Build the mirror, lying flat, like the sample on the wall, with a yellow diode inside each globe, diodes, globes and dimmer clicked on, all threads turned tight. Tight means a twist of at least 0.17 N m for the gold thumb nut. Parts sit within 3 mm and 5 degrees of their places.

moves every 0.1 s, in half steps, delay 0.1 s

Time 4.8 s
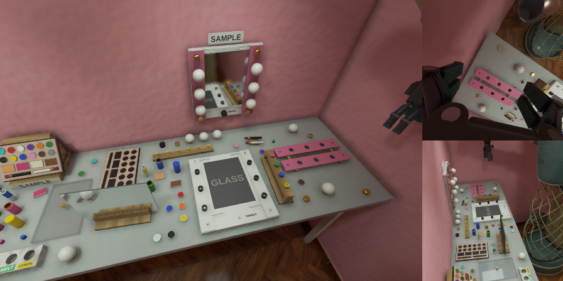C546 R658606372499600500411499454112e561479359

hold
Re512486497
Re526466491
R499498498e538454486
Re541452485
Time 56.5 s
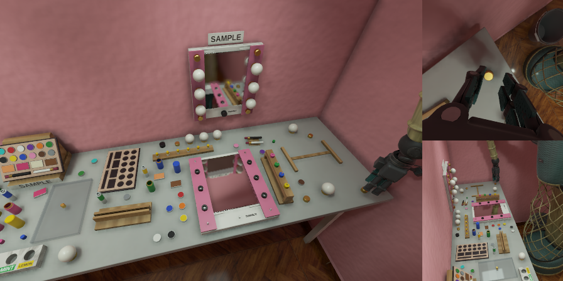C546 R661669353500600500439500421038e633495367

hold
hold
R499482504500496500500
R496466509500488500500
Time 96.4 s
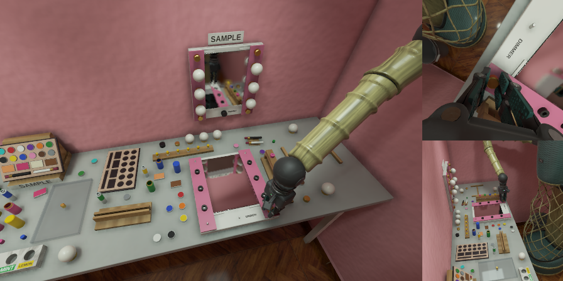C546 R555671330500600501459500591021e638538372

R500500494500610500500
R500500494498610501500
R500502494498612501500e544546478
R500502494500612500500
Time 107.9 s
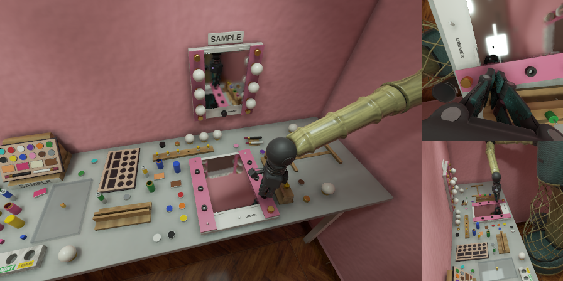C546 R552667344500600500520500598006e658555363

R500516500500442500500
R499520498500452500500
R499524498500472500500
R500522500
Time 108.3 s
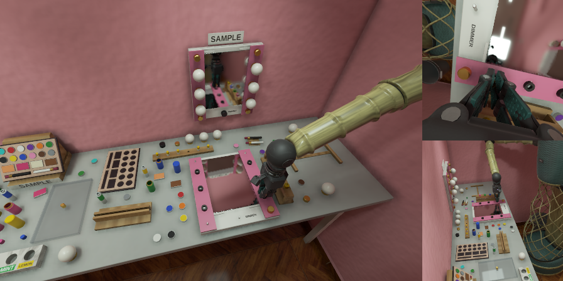C546 R552668344500600501482499598006e655552364

R499522498498498501500e498516499
hold
hold
R499508498
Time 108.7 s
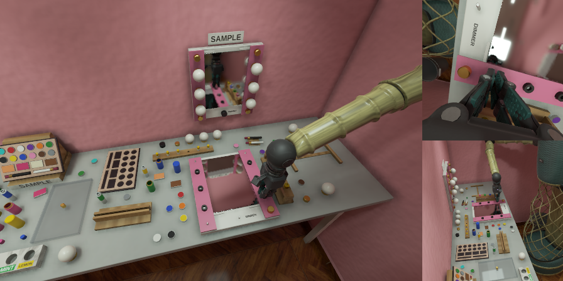C546 R552668344500600501480499598006e655552364

R499498498
R499496498
R499494498
hold
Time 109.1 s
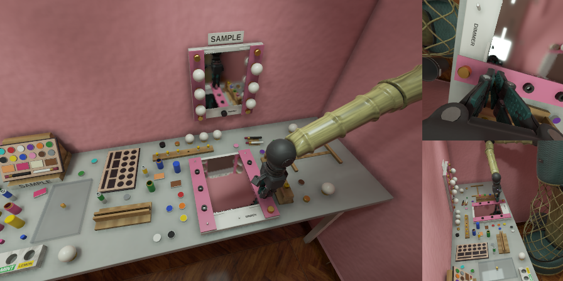C546 R552668345500600500480500598006e656552364

hold
R499494498500500500516
hold
hold
hold
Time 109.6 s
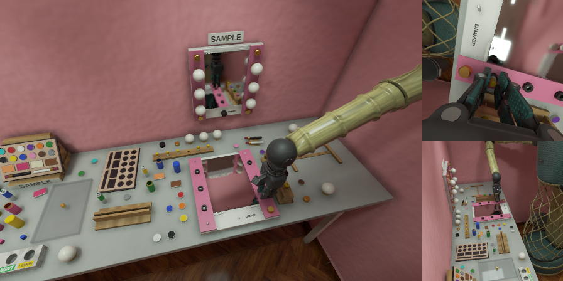C546 R552667344500600500480500598023e656552364

hold
hold
hold
R495470504
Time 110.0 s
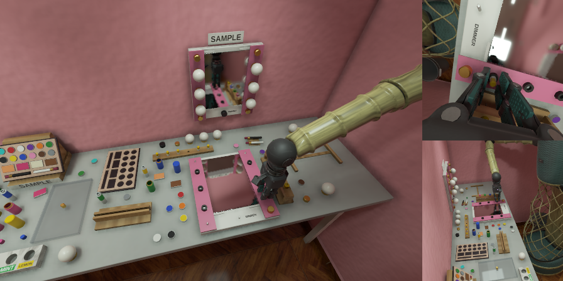C546 R552668344500600500480500598022e656552364

R487444512500500500503
R468442536e489474507
R450456559502500499500e467478517
R436476576e449486524
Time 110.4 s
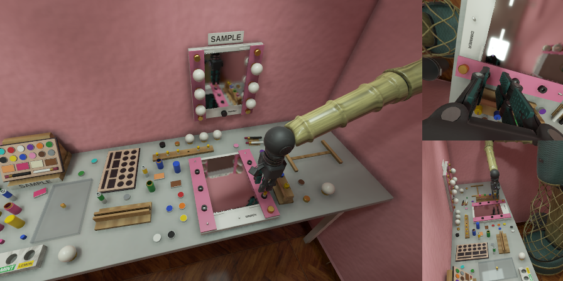C546 R548657350500600500480499598025e656547365

R427492582502500499500e435492528
R427500582e435498526
R427500582504500501500e434500522
R429500582e431504521
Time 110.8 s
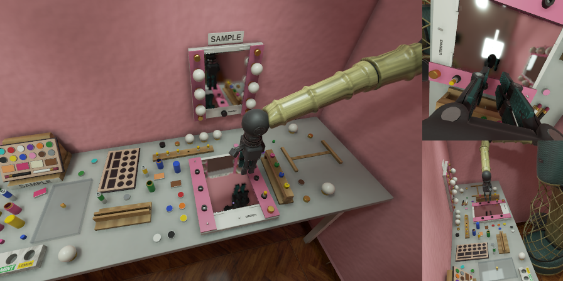C546 R533656367500600501480499598025e643545370

R427500582504500501500
R430500584
R430498584504500501500
R429498582e435508512
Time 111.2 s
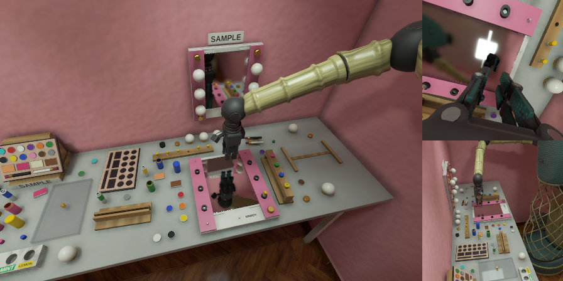C546 R517656386500600503480497598025e627546375

R429500582505500503500
R429502582
R432504579
R448516560504500501500
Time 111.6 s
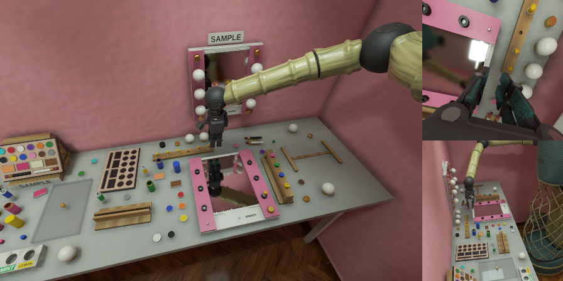C546 R502656403499600504480495598025e611548377

R467528540
R484532523
R494530510
R499524502
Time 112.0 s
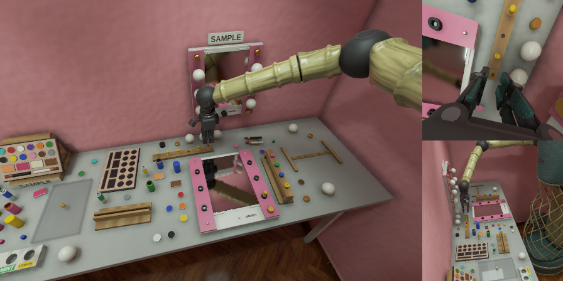C546 R495661411499600506481494598025e600551378

R500514500
R500506500
R500504500
hold
